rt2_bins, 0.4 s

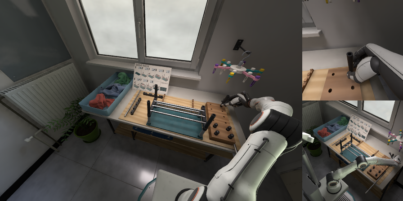R 831 -256 99, 23 54 -81, 93 -38 0, 24, tips 21 43 176, 33 88 178, 9 90 178, -14 57 94, -30 56 84. Base. Camera 22 179 731, 70 22 -68, 29 -96 0

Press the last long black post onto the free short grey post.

0 129 128 128 128 128 128 231 128 130 128 128 122 128 128 122 128 128 128 128 128 128 128 128 128 128
